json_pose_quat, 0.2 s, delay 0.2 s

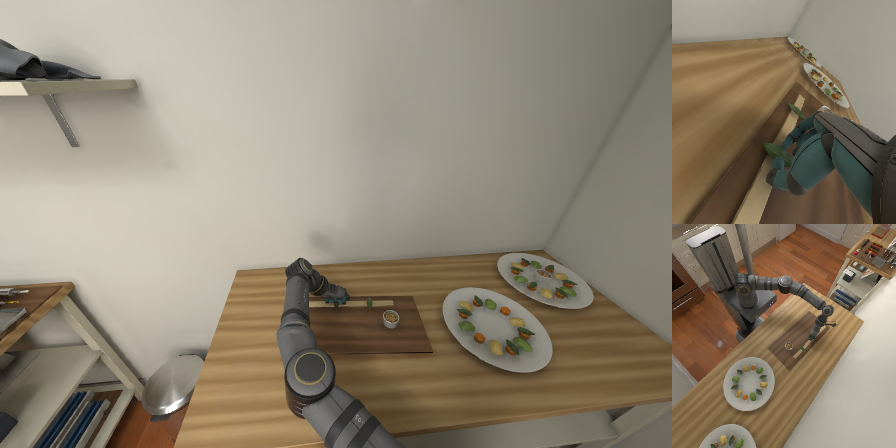R 593 95 19, 15 -4 -99, -12 -99 3, 7, tips 14 24 90, 15 51 91, 5 36 59. Base. Camera 30 151 688, 85 -8 -52, -9 -100 0
{"arm": {"position": [0.593, 0.095, 0.019], "rotation": [0.017, 0.995, -0.057, 0.074], "gripper": 0.007, "thumb": [0.014, 0.024, 0.090], "index": [0.015, 0.051, 0.091], "middle": [0.005, 0.036, 0.059]}, "base": [0.000, 0.000, 0.000]}

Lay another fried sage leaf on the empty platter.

{"arm": {"position": [0.574, 0.044, 0.055], "rotation": [0.010, 0.996, 0.038, 0.074], "gripper": 0.005, "index": [0.015, 0.049, 0.091]}}
